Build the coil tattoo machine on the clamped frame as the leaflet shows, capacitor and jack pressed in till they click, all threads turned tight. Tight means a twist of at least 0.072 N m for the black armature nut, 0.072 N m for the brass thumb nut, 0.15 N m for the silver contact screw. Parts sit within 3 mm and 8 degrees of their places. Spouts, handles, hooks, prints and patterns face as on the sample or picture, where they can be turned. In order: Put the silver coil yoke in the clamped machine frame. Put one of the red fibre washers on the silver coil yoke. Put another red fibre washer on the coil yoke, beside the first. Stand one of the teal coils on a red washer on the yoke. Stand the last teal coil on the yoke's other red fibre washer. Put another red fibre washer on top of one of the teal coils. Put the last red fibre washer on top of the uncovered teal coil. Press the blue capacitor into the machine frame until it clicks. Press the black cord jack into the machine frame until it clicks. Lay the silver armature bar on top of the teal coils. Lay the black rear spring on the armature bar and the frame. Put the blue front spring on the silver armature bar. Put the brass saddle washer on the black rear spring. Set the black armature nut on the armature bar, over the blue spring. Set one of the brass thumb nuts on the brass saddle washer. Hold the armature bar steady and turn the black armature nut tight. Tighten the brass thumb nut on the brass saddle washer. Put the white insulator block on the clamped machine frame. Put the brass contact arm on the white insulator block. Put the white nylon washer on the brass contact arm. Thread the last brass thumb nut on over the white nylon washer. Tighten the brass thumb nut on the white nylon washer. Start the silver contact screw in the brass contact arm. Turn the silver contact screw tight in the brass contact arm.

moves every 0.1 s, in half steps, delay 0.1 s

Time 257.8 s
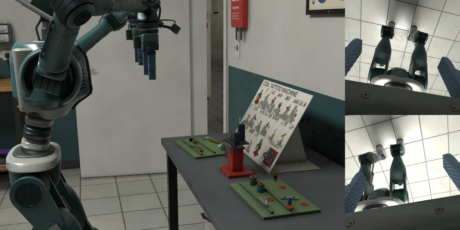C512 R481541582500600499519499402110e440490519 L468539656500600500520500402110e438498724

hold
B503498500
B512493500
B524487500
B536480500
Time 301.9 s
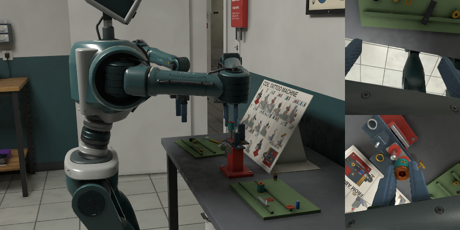C512 R549590614501600500403501523019e540544540 L506600683500600500519501402110e458534740

R507502521506492501500
R506504519
hold
R500504500
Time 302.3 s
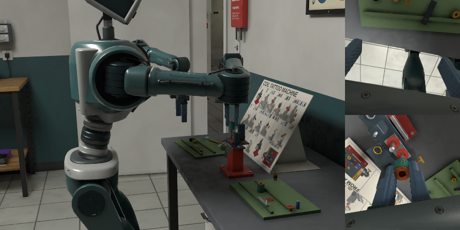C512 R550591617500600503402500519019e540545542 L506600683500600500519501402110e458534740

R500504498
R500508500
R500510500
R498516500
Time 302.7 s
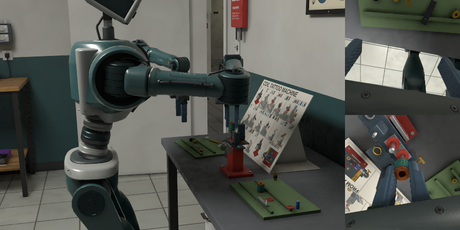C512 R550592617500600503402500519019e540546542 L506600683500600500519501402110e458534740

R500520500
R500522500
R500522500
R500522500
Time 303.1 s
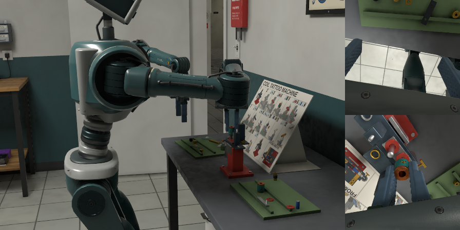C512 R550596617500600503402500519019e540547542 L506600683500600500519501402110e458534740

R500520500
R500514500
R500508500
hold
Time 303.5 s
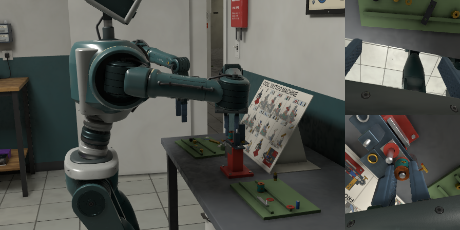C512 R550600617501600503402500519019e539549542 L506600683500600500519501402110e458534740

hold
R500500500
hold
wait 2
R500500500500500500510
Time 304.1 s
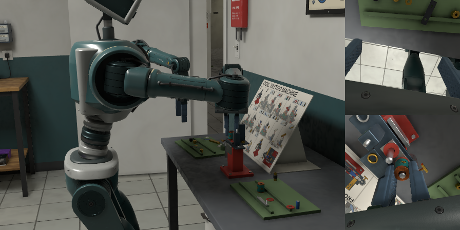C512 R550600617500600503402500519019e539549542 L506600683500600500519501402110e458534740

R500500500500500500507
hold
hold
R504492501
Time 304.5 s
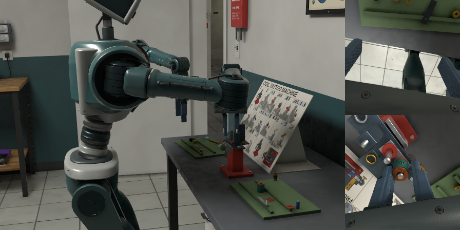C512 R549600617500600503402500519025e539549542 L506600683500600500519501402110e458534740

R504470499
R507442491
R510422469
R516432442
